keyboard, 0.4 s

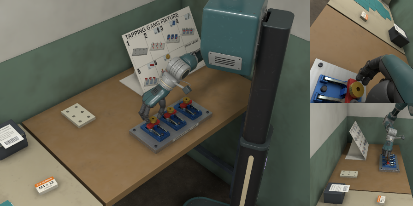R -10 1072 1253, -6 100 -1, -89 -5 -46, 35, tips 15 21 125, 24 72 125, 6 71 125, -10 40 61, -22 40 56. Base. Camera 1159, 0 62 78, 100 0 0

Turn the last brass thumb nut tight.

> a2 f1 w1 q39 middle 0 2 1 ring 0 0 3 little 1 -1 3
